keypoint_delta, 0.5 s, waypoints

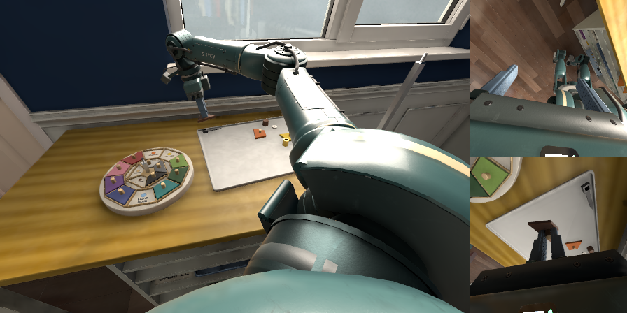R -108 288 581, 20 98 2, -9 0 100, 10. L -386 23 -179, 0 100 0, 61 0 79, 110. Base. Head -52 40. Camera 446, 0 64 77, 100 0 0

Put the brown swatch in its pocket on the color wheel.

R382501392481500482508500456 L500500500 B500500500
